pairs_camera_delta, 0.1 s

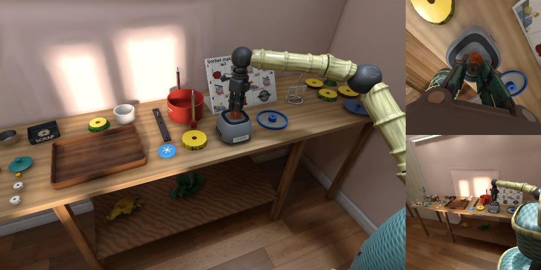R 154 -138 1158, -2 77 64, 60 -51 62, 25. Base. Camera 816, 2 -76 -65

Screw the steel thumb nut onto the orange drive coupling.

position x=+1 y=+1 z=+1 grip=-9 | base forward=+0 left=+0 turn_left=+0.0
